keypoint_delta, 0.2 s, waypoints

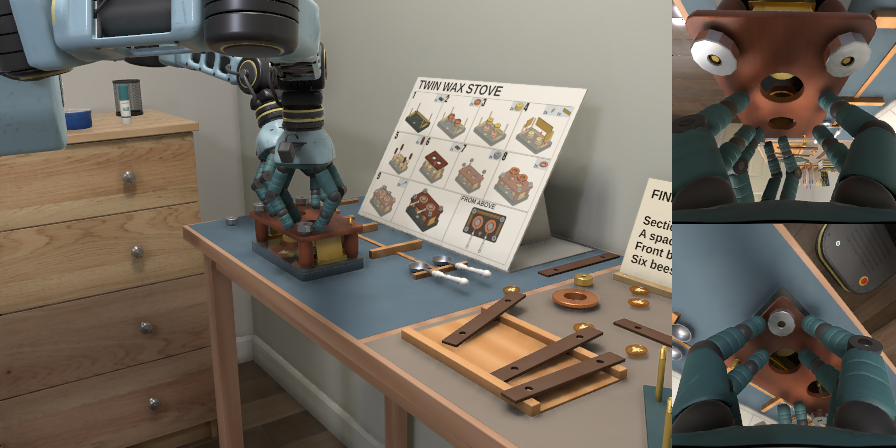R -51 271 1005, 0 100 0, -97 0 25, 31, tips 18 -24 131, 19 23 131, -19 23 131, -19 -23 131. L -68 267 1093, 25 88 -41, 86 0 51, 61, tips 19 38 131, 19 -38 131, -19 -38 131, -19 38 131. Base. Camera 1179, -1 27 96, 100 3 0

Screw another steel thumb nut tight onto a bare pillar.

R490501499501499533496499467t500500500i500500500m500500500r500499500 L500513500505500502496499497t501501501i500496502m500500500r500501500
